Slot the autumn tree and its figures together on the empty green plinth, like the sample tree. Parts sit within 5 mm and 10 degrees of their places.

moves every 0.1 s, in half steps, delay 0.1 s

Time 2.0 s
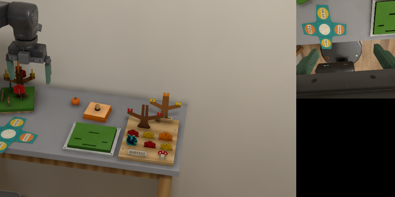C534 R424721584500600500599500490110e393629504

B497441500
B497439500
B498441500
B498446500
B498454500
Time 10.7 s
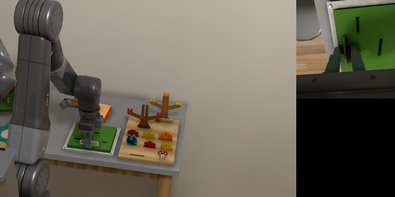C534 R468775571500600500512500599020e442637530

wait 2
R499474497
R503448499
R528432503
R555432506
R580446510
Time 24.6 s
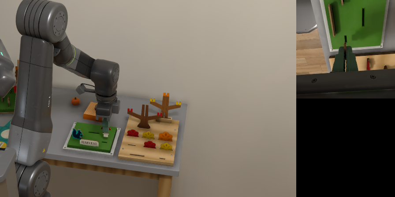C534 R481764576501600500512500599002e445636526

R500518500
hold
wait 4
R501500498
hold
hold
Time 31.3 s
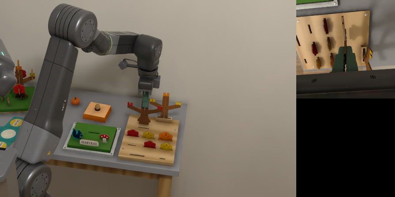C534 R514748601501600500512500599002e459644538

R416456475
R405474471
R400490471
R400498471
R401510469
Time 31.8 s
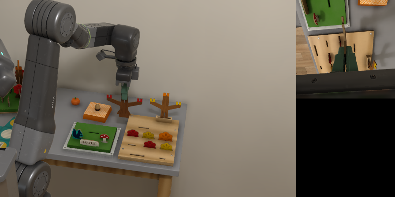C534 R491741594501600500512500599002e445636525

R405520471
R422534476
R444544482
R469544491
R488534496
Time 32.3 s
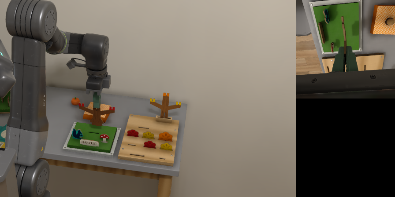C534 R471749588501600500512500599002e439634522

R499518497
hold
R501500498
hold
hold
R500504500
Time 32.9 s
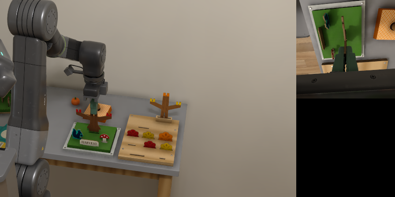C534 R471753588500600500512500599002e440635524

R500510500
R499512497
R499512497
R498516499
R499520497
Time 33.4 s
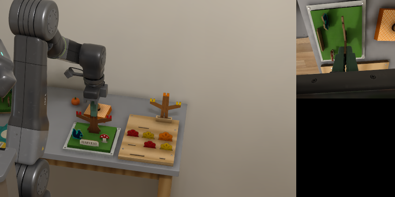C534 R470756588500600500512500599002e440635526

R501516498
hold
hold
R501500498
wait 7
R500500500500500500517
hold
hold
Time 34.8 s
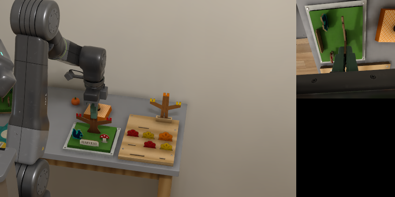C534 R471757588500600500512500599002e441636527

R499500497
R499498497
hold
hold
hold
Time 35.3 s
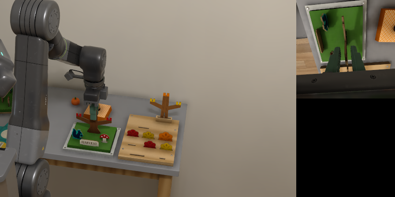C534 R471757588500600500512500599019e440636527

R498486499
R499472497
R501456498
R503444499500506500500
R517438506500540500500
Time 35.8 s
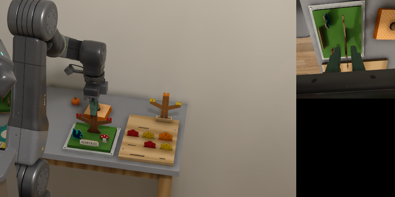C534 R471749588500600500513500599019e439634521

R534440513500574500500
R551452519500592500500
R562462523500594500500
R568472526500594500500
R569478527500596500500
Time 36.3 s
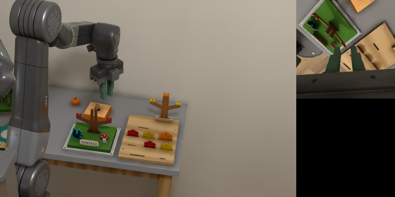C534 R485737593500600500580500560019e444635523

R572484526500596500500
R572486526500594500500
R571490528500594500500
R571492528500594500500
R571496528501594498500
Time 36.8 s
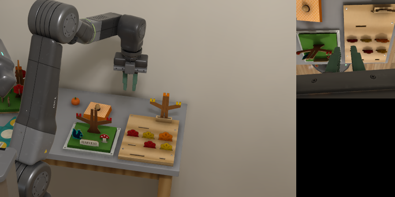C534 R504734601499600500597501477019e453640532

R572498526501594498500
R572502526500596500500
R572506526500596500500
R569512527501594498500
R566518525501594498500
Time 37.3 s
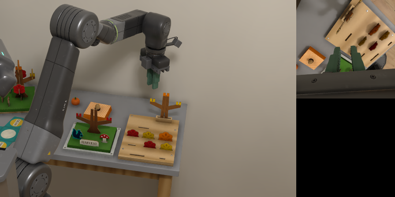C534 R524735609500600500544500410019e465649543

R557532520500592500500
R544546516500584500500
R523552507501554498500
R505550503
R496540498
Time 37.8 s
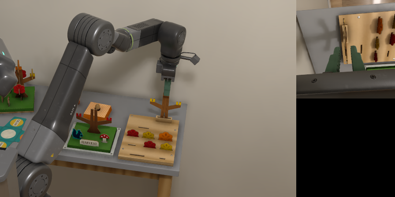C534 R534747612500600500488500401019e473657550

R496530498
R496514498
R498502499
hold
hold
hold
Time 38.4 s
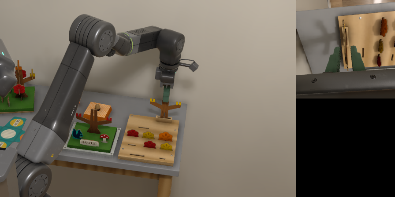C534 R533751612500600500488500401019e473658551

hold
R496498498
hold
hold
hold
R496498498500500500480
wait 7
R498478499
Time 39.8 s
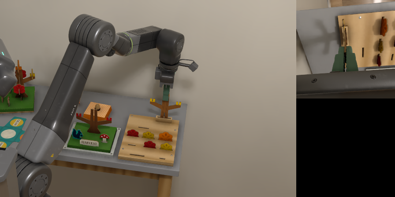C534 R533751612500600500488500401002e473658551

R498456499
R499434497
R496424495500496500500
R474416489500474500500
R449416481500452500500
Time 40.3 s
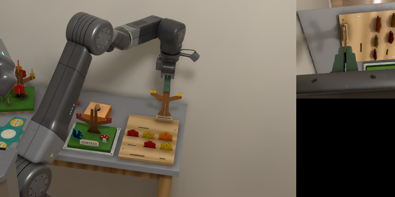C534 R533739612500600500489500401002e471655548

R427424471500440500500
R416436466500438500500
R408448464500438500500
R406454463500438500500
R405460462499438502500
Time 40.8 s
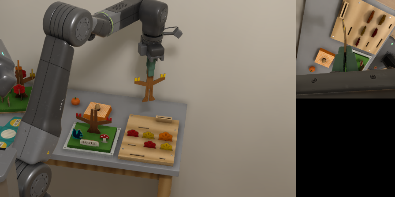C534 R512720604501600501545500411002e454640531

R403464461499438502500
R401468460500438500500
R399472460500438500500
R399482460499438502500
R403494461499438502500
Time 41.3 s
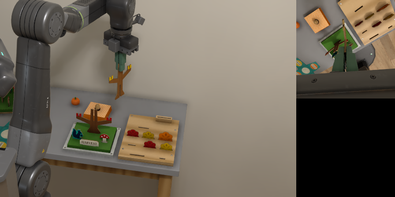C534 R486711594500600501587500450002e440632514

R418516467500444500500
R437534474500454500500
R466538487500472500500
R488532496
R500518500
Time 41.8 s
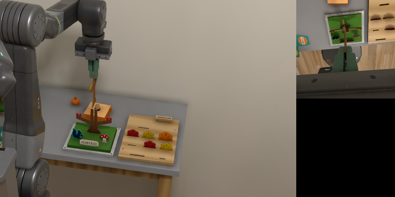C534 R470718588500600501599500488002e436630507

R501506498
hold
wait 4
R500500500
hold
hold
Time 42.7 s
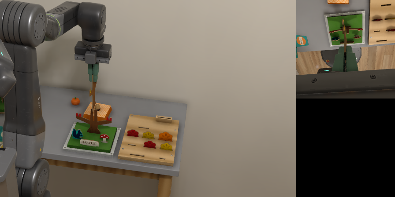C534 R470719588500600501599500488002e436630507

hold
R501512498
R501524498
R499538497
R499546497
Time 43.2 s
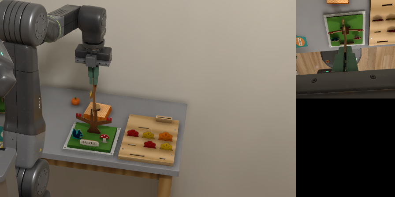C534 R470724588500600501599500488002e436631509

R499552497
R501550498
R501542498
R501530498
hold
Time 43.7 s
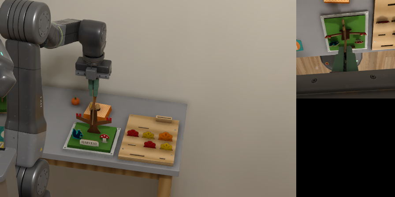C534 R470735588500600501599500488002e437631513

hold
R498502499
hold
R500504500
R501522498
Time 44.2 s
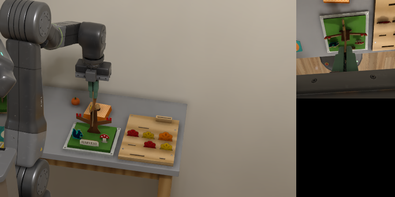C534 R470736588500600501599500488002e438632514

R501544498
R498550499
R498544499
R498534499
R498524499
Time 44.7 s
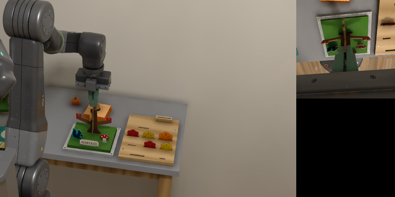C534 R470746588500600501599500488002e439633519

R499512497
hold
hold
R500500500
hold
hold
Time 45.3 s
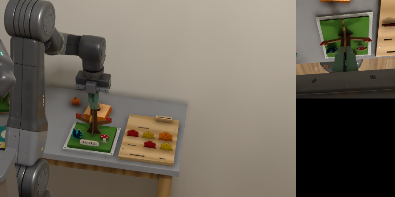C534 R470747588500600500599500488002e439634520

hold
R499500497500500500517
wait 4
R500498500
hold
hold
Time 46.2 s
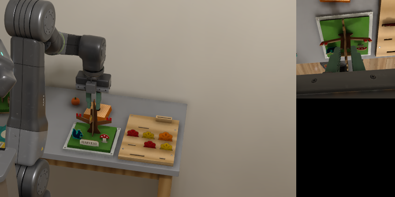C534 R470747588500600500599500488019e439634520

R499486497
R499472497
R499458497
R504452500500506500500
R530450499500532500500
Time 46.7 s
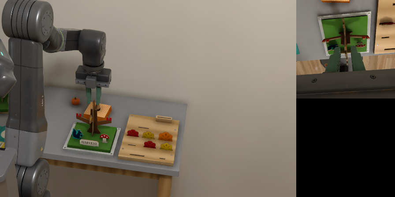C534 R471740588500600500599500486019e438632516

R558458501500564500500
R581492499500580500500
R590530499500586500500
R589558501500586500500
R583570500500586500500
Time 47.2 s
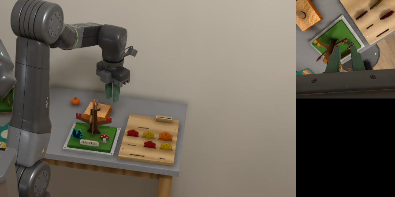C534 R489739588500600500573500431019e443634519

R570582500500586500500
R556590500500586500500
R538596500501586498500
R526594498501578498500
R510578498500548500500
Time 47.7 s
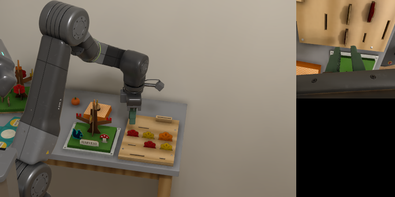C534 R505765588500600500495500400019e459644538

R501556498
R498528499501502498500
R497508496
hold
hold
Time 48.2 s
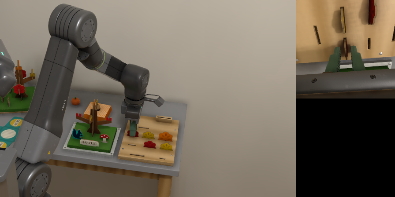C534 R505773588500600500488500401019e461647542

hold
hold
R498498499500500500480
hold
hold
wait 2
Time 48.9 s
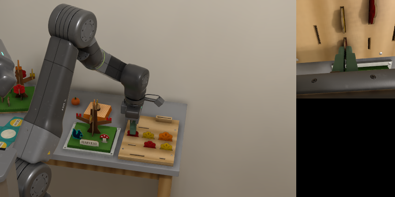C534 R505773588500600500488500401002e461647542

hold
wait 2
R499486497
R499470497
R498454499
R496444498500496500500
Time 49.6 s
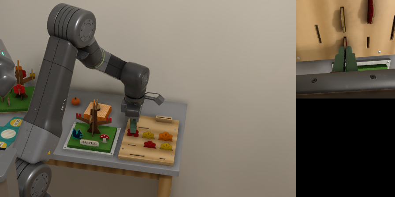C534 R505769588500600500488500401002e460645539

R489426499500474500500
R478410500500452500500
R460406500500440500500
R444412500500438500500
R432422501500438500500
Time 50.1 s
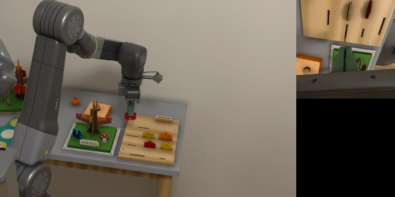C534 R499748588500600500523500403002e450637526

R423430501500438500500
R416440502500438500500
R409448503500438500500
R402464502499438502500
R401482501499438502500
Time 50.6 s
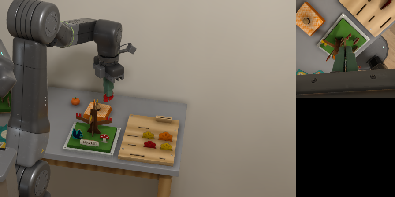C534 R477732589501600500573500431002e439632514

R407514502500438500500
R418542503500438500500
R445564501499444502500
R473570500499452502500
R491558500502472501500
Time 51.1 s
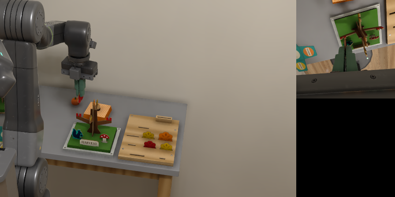C534 R457740590500600500598500480002e434632516

R497538501
R501518498
R501506498500500500500
hold
hold
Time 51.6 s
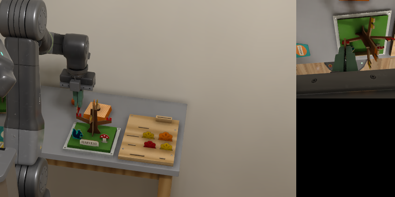C534 R457748590500600500599500488002e435633519

hold
R498502499
R498508499
R499512497
R499512497
R499510497
R500510500
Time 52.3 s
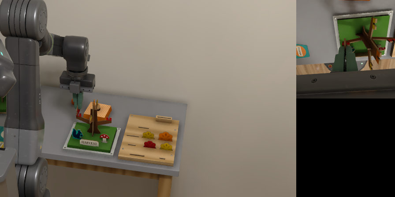C534 R457750590500600500599500488002e435634521

R500512500
R501512498
R499512497
R499512497
R500512500
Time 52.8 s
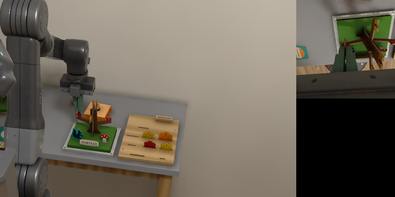C534 R457753590500600500599500488002e435634523

R500512500
R501510498
hold
hold
hold
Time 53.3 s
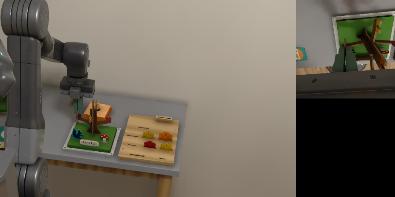C534 R457755590500600500599500488002e435635524

R500500500
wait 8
R501500498500500500518
hold
hold
hold
hold
R498498499
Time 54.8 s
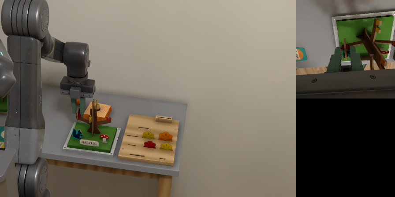C534 R457755590500600500599500488020e435635524

hold
hold
hold
R501478498
R502454496500504500500
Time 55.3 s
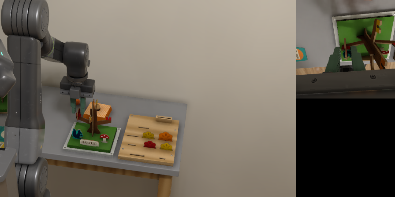C534 R457754590500600500599500488020e435634523

R509428496500522500500
R520416492500540500500
R547424488500550500500
R571446480500554500500
R589480476500554500500
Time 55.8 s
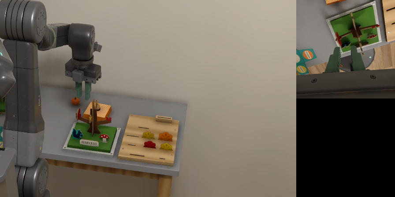C534 R466736587500600500589500455020e436631512

R596506475500552500500
R596526475498552499500
R593536476498554499500
R588544478501554498500
R586550477501552498500
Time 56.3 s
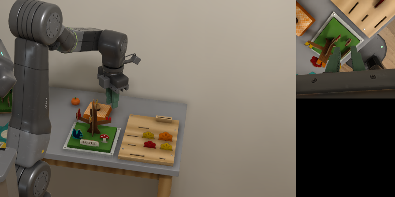C534 R491742581499600500557500418020e445633518

R583554478501552498500
R583556479500554500500
R578560479498554499500
R574564479499552497500
R565568482501552498500
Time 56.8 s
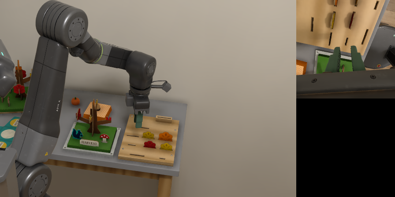C534 R513758576500600500511500401020e460640528

R555570485501548498500
R532564490500528500500
R509552496500510500500
R498528499
hold
